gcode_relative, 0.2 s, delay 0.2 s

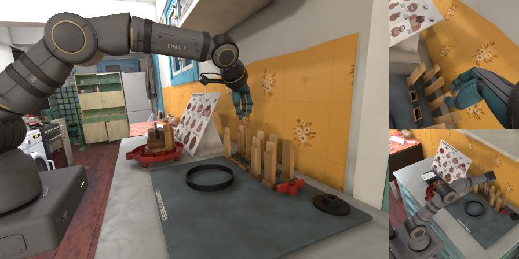R 676 26 197, 10 8 -99, 84 52 13, 18, tips 13 24 104, 18 54 106, 3 55 105. Base. Camera 353 -484 282, 29 93 -20, 95 -31 -8

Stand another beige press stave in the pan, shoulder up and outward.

G91 G1 X15.8 Y-18.3 Z-11.2 A-0.1 B-0.2 C-9.7 S18.6
